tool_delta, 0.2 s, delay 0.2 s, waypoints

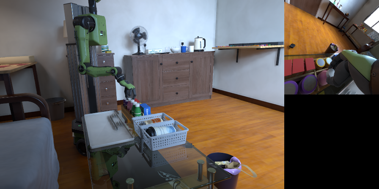R -103 354 1328, -4 100 -5, 89 1 -46, 23, tips 14 28 124, 24 66 125, 7 67 125, -10 43 55. Base. Camera 903, -1 24 97, 100 4 0

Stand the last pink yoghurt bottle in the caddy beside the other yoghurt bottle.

R500500498500500500507t500496500i500504501m500504500r500500500 B500500500
